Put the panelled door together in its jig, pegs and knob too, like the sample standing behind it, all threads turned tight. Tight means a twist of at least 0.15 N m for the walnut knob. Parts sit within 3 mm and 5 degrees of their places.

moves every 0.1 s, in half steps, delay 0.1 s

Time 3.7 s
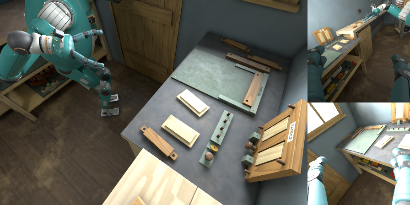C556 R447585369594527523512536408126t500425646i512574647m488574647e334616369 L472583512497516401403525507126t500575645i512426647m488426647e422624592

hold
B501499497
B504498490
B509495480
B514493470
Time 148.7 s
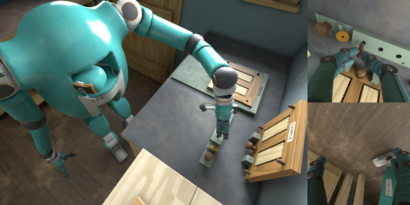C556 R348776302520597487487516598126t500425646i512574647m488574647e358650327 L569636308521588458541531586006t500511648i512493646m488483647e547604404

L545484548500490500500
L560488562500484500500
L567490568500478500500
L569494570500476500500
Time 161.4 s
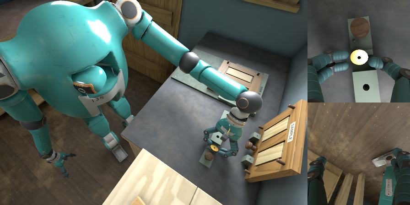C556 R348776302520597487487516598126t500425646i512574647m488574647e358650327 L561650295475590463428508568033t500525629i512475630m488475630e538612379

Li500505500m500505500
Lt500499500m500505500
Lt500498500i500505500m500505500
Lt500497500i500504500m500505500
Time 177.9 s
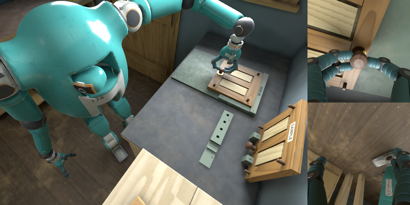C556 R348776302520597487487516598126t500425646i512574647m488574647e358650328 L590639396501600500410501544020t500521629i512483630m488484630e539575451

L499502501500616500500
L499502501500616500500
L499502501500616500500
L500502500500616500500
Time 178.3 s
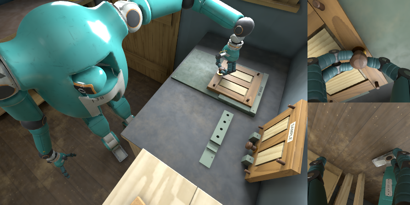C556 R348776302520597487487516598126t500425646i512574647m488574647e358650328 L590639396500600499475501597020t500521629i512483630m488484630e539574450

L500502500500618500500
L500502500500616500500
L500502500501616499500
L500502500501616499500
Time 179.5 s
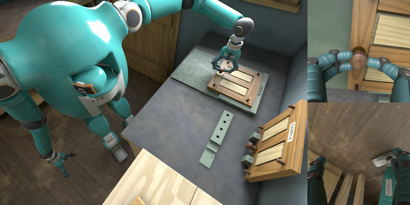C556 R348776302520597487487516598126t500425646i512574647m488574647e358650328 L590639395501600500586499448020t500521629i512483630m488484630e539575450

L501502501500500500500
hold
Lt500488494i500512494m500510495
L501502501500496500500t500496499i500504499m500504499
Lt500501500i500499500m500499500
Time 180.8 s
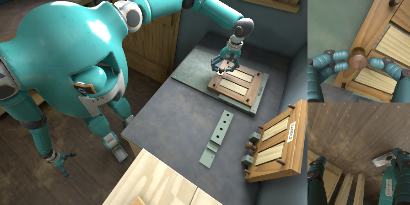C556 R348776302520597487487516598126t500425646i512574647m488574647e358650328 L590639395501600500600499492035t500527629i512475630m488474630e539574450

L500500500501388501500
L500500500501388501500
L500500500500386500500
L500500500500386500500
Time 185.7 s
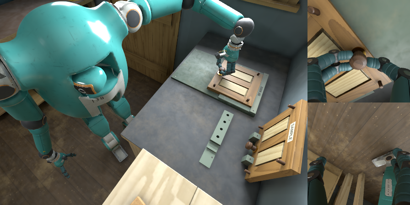C556 R348776302520597487486516598126t500425646i512574647m488574647e358650328 L590639395501600500485500599021t500520628i512482630m488482629e539574450

L501502499500616500500
L501502499500616500500
L501502499500616500500
L500502500500616500500
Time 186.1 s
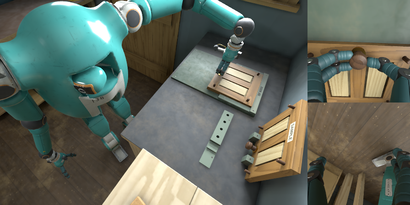C556 R348776302520597487487516598126t500425646i512574647m488574647e358650328 L590639395500600500566500575021t500520628i512482630m488482629e539575450

L499502499500618500500
L499502499500618500500
L499502499500618500500
L500502500500608500500
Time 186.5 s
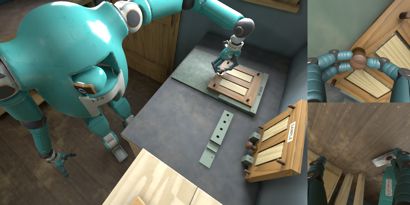C556 R348776302520597487487516598126t500425646i512574647m488574647e358650328 L590639395501600500599499486021t500520628i512482630m488482629e539575450

L500502500500568500500
L500502500500526500500
hold
hold
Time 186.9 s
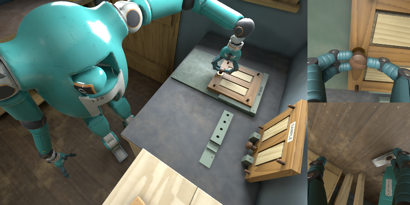C556 R348776302520597487487516598126t500425646i512574647m488574647e358650328 L590639395501600500585500447021t500520628i512482630m488482629e539576450

L499500501500496500500t500488494i500511495m500511495
L499500501500494500500t500496499i500504499m500504499
L499498501t500501500i500499500m500499500
Lt500502500i500498500m500498500
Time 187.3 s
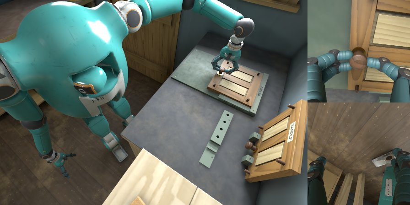C556 R348776302520597487487516598126t500425646i512574647m488574647e358650328 L590639395500600500586499449022t500521628i512482630m488482630e539575450

L500498500t500503500i500497500m500497500
L500498500500490500500t500503500i500496500m500496500
L500498500500452500500t500504500i500495500m500495500
L500500500500410500500t500502500e499492501
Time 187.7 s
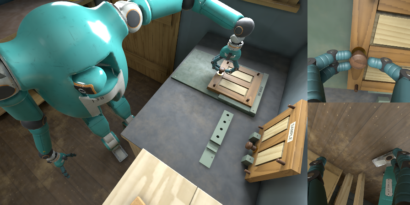C556 R348776302520597487487516598126t500425646i512574647m488574647e358650328 L590639395501600500590499456030t500525629i512478630m488478630e539575450

L500502500500392500500
L500500500500388500500
L500500500500386500500
L501500501501386501500
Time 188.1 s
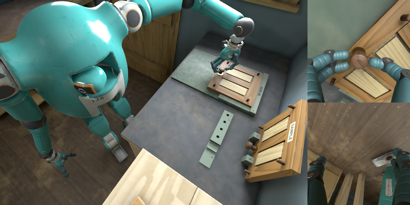C556 R348776302520597487487516598126t500425646i512574647m488574647e358650328 L590639395501600500597499523034t500526629i512475630m488475630e539574450

L501500501501386501500
L500500500500386500500
L499500499500388500500
L499500501500388500500
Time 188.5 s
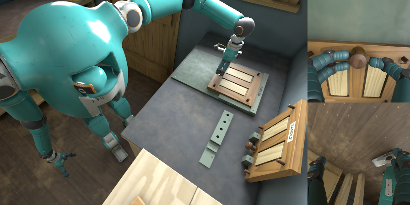C556 R348776302520597487487516598126t500425646i512574647m488574647e358650328 L590639395500600500537500593034t500526629i512475630m488475630e539575450

L500500500500388500500
L500500500500388500500
L500500500500386500500
L500500500500386500500
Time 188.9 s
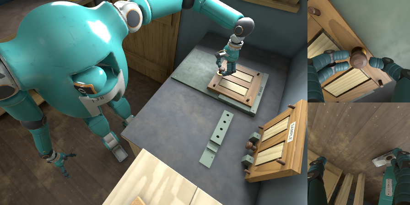C556 R348776302520597487487516598126t500425646i512574647m488574647e358650328 L590639395501600500465500594034t500526629i512475630m488475630e539575450

L500500500499386501500e500494500
L500502500499386501500
L500500500500386500500
L499500499500388500500
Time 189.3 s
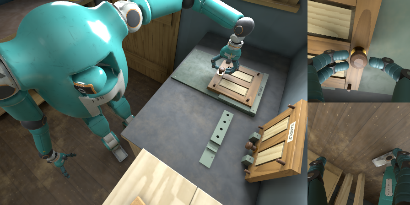C556 R348776302520597487487516598126t500425646i512574647m488574647e358650328 L590639395500600499406501535034t500526629i512475630m488475630e539574450

L500500500500388500500
L500500500501386501500
L500500500501386501500
L500500500500388500500
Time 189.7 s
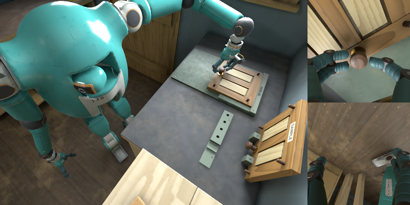C556 R348776302520597487487516598126t500425646i512574647m488574647e358650328 L590639395500600500417500444034t500526629i512475630m488475630e539574450

L500500500500388500500
L500500500500386500500
L499500499500386500500
L499502499500394500500
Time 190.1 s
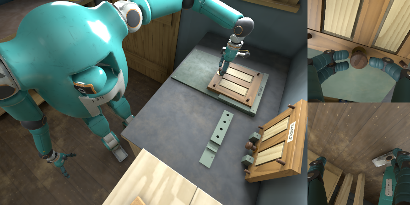C556 R348776302520597487487516598126t500425646i512574647m488574647e358650328 L590639395501600500487500401034t500526629i512475630m488475630e539574451

L500500500500434500500
hold
hold
L500500500500500500500
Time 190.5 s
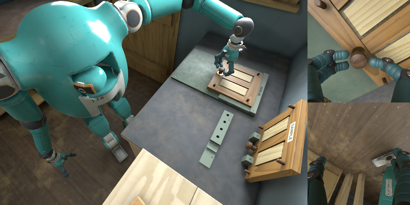C556 R348776302520597487487516598126t500425646i512574647m488574647e358650328 L590639395501600500527499404034t500526629i512475630m488475630e539574451

hold
Lt500494500i500504500m500504500
L501500499500502500500
L501500499500506500500i500505500m500505500
L500500500500506500500t500502500i500504500m500505500
L500500500500510500500i500502500
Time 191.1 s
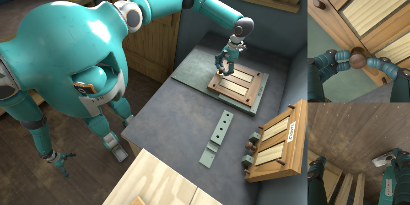C556 R348776302520597487487516598126t500425646i512574647m488574647e358650328 L590639395501600500524499403026t500522629i512479630m488479630e539575450

L500502500500530500500t500498499i500502499m500501499
L500502500500556500500t500490496i500507497m500506497
L501504499500584500500t500488495i500509496m500508496e500496500
Re501498496 L501504499500606500500
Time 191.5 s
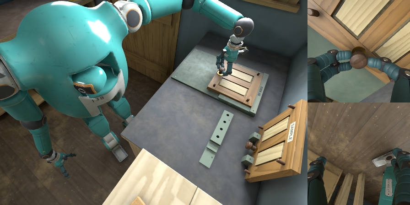C556 R348776302520597487487516598126t500425646i512574647m488574647e358650328 L590639395501600500494500400023t500521628i512481630m488482629e539574450

L500502500500614500500t500488495i500511496m500510496
L501502499500616500500t500487494i500512495m500511495
L500504500500616500500t500485492i500513494m500513494
L500502500499618499500i500514494
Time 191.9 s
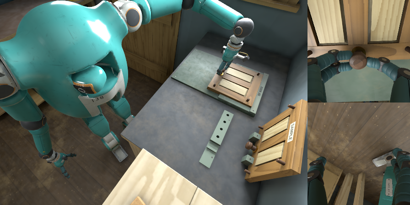C556 R348776302520597487487516598126t500425646i512574647m488574647e358650327 L590639395501600500421500439021t500520628i512482629m488482629e539575450

L503502500500618500500t500485492
L501502499500618500500
L501502499500616500500
L501502499500616500500
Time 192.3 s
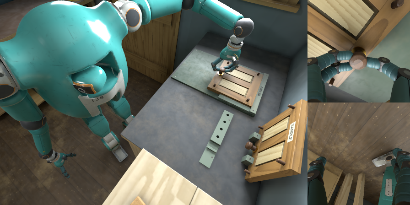C556 R348776302520597487487516598126t500425646i512574647m488574647e358650327 L590639395501600499402501521021t500520628i512482629m488483629e539575450

L501502499500618500500
L501502499500618500500
L501502499500616500500e501494499
L500502497500618500500
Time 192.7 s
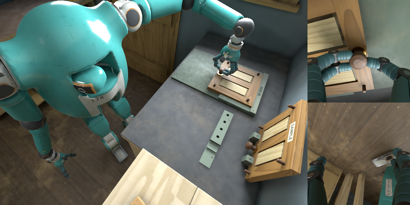C556 R348776302520597487487516598126t500425646i512574647m488574647e358650327 L590639395500600500444501583021t500520628i512482629m488483629e539575450

L500502497500618500500
L500502500500618500500
L500502500500618500500
L500502500500616500500
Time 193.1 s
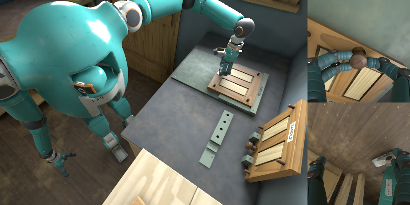C556 R348776302520597487487516598126t500425646i512574647m488574647e358650328 L590639395500600500539500592021t500520628i512482630m488483629e539575450

L500502500500616500500
L500502500500616500500
L500502500500618500500
L500502500500618500500
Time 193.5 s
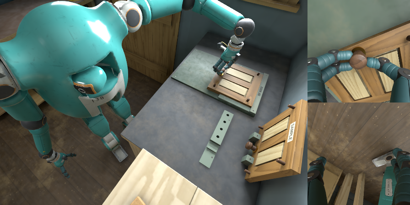C556 R348776302520597487487516598126t500425646i512574647m488574647e358650328 L590639395500600500595500530021t500520628i512482630m488483629e540575450

L499502501499616499500
L499502501499608499500
L500502503501568499500
L501502501501526499500
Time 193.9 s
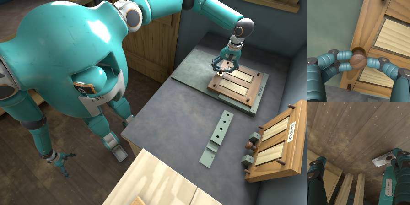C556 R348776302520597487487516598126t500425646i512574647m488574647e358650328 L590639395501600500591499458021t500520628i512482630m488483629e539575450

hold
hold
L501500501500496500500t500488494i500511495m500510496
L500500503500494500500t500496499i500504499m500504499
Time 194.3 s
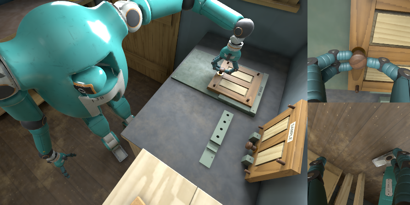C556 R348776302520597487487516598126t500425646i512574647m488574647e358650328 L590639395501600500585499447021t500520628i512482630m488483629e539575450

L500498503t500501500i500499500m500499500
Lt500502500i500498500m500498500
L500498500t500503500i500497500m500497500
L500498500500490500500t500503500i500496500m500496500
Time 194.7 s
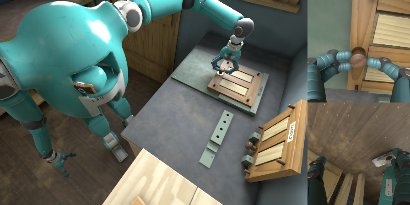C556 R348776302520597487487516598126t500425646i512574647m488574647e358650328 L590639395501600500586499449025t500522629i512480630m488481630e539575450

L500500500500452500500t500503500
L500500500500412500500m500497500
L500500500500390500500t500501500i500498500m500498500e500494500
L500500500500386500500m500498500
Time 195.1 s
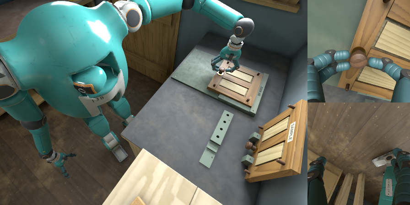C556 R348776302520597487487516598126t500425646i512574647m488574647e358650328 L590639395501600500598499481032t500526629i512477630m488477630e539575450

L500500500499388501500
L500500500499388501500t500500501
L500500500500386500500
L500500500500386500500
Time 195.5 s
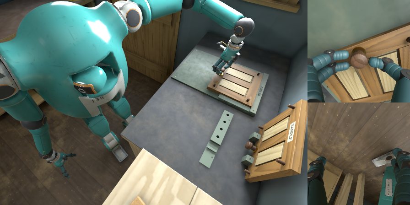C556 R348776302520597487487516598126t500425646i512574647m488574647e358650328 L590639395500600500579500561034t500526629i512475630m488476630e539574450

L500500500500386500500
L500500500500388500500
L500500500500388500500
L499500501499386501500
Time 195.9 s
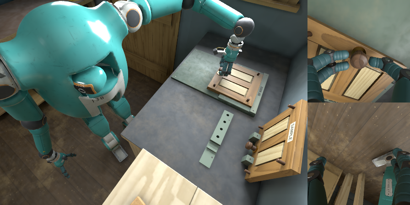C556 R348776302520597487487516598126t500425646i512574647m488574647e358650328 L590639395501600500507500600034t500526630i512475630m488475630e539574450

L499500501499386501500
L500500500501386501500
L500502500501388501500e500494500
Re500498494 L500502500500388500500
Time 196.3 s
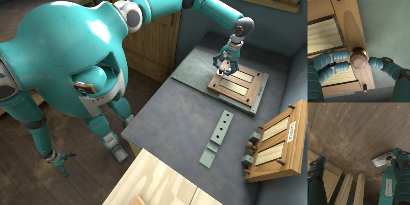C556 R348776302520597487487516598126t500425646i512574647m488574647e358650328 L590639395500600500422500563034t500526630i512475630m488475630e539574450

L500500500500386500500
L500498500500386500500
L499504499500388500500
L499500499500388500500
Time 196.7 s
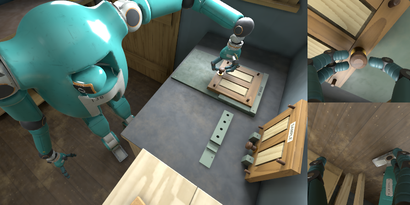C556 R348776302520597487487516598126t500425646i512574647m488574647e358650327 L590639395500600499400500494034t500526630i512475630m488475630e539574450

L500498500500386500500
L500500500500386500500
L501500499500388500500
L501500499500388500500
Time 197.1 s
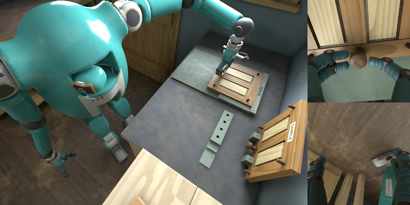C556 R348776302520597487487516598126t500425646i512574647m488574647e358650327 L590639395501600500447500415034t500526630i512475630m488475630e539574450

L500500500500386500500e501494499
L500500500500394500500
L500500500500434500500
L500500500
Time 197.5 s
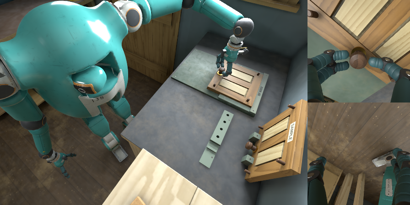C556 R348776302520597487487516598126t500425646i512574647m488574647e358650327 L590639395501600500516500401034t500526630i512475630m488475630e539573450

L500500500500496500500
hold
hold
L500500500500504500500t500495500i500504501m500504501
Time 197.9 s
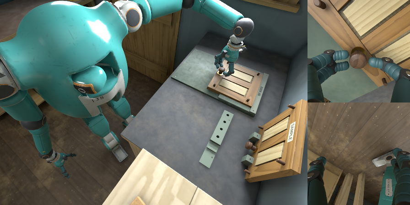C556 R348776302520597487487516598126t500425646i512574647m488574647e358650328 L590639395501600500526500404034t500526630i512475630m488475630e539574450

L500500503500506500500
L500500503500506500500t500495500i500505500m500505500
L500500500500510500500t500502500i500506500m500505500
L500500500500530500500i500506500m500505500
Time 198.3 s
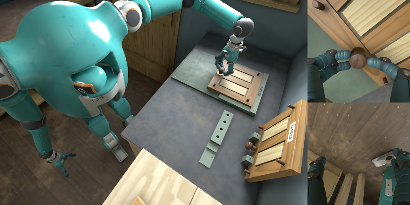C556 R348776302520597487487516598126t500425646i512574647m488574647e358650328 L590639395501600500523500403026t500522630i512479631m488479631e539573450

L500502500500556500500t500498498i500502499m500502499
L501502499500584500500t500489495i500506496m500505497
L500504497500604500500t500486493i500508495m500507496
L499502499500614500500t500488494
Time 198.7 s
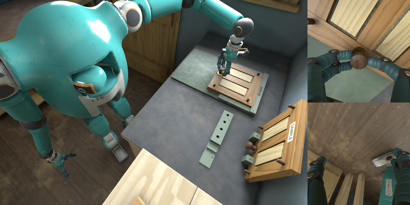C556 R348776302520597487487516598126t500425646i512574647m488574647e358650327 L590639395501600500474500403023t500521629i512482630m488482630e539574450

L500502500500618500500t500488494i500510495m500509496
L500500500500618500500t500487493i500511494m500510495
L500500500500616500500t500485492i500512494m500512494
L500500500500618500500
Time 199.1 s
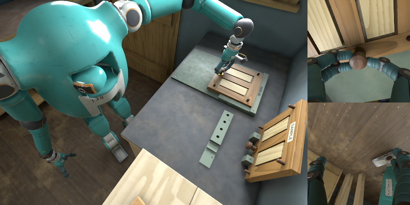C556 R348776302520597487487516598126t500425646i512574647m488574647e358650327 L590639395501600500409501458021t500520628i512482630m488482630e539574450

L500500500500618500500t500484492i500515494m500514494
L503500500500618500500i500515493
L503500500500616500500
L500500500500616500500
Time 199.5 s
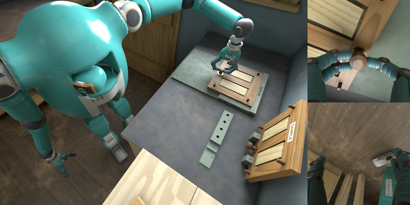C556 R348776302520597487487516598126t500425646i512574647m488574647e358650327 L590639395501600500406501533021t500520628i512482630m488483630e539575450

L500500500500618500500e501494499
L500500500500618500500
L500500500500616500500
L500500500500616500500
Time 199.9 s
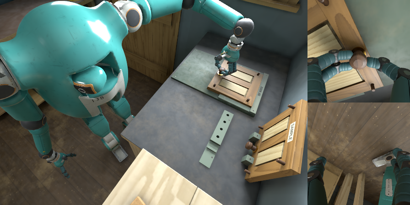C556 R348776302520597487487516598126t500425646i512574647m488574647e358650328 L590639395501600500465501594021t500520628i512482630m488483630e539574450

L501500499500618500500
L501500499500618500500
L500502500500616500500
L500502500500616500500
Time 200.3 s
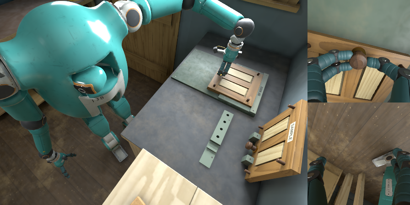C556 R348776302520597487487516598126t500425646i512574647m488574647e358650328 L590639395500600500558500581021t500520628i512482630m488483630e539575450

L500500500500618500500
L500500500500618500500
L500502500500616500500
L500502500499616499500
